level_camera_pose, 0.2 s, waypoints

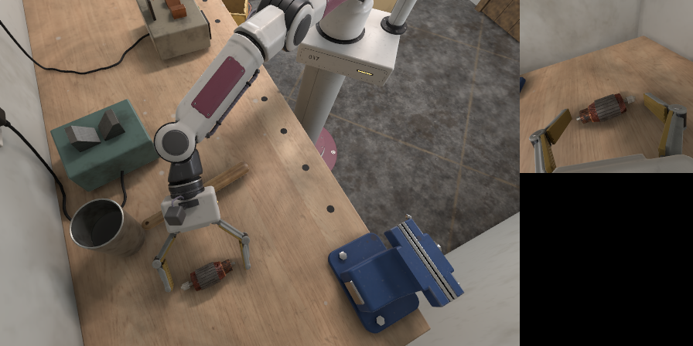R -74 589 44, 22 57 -79, -96 0 -27, 142. Camera 608, 4 90 43, 100 -5 0
R481647261522557421404500473142

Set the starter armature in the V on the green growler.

R481647261522557421404500473107
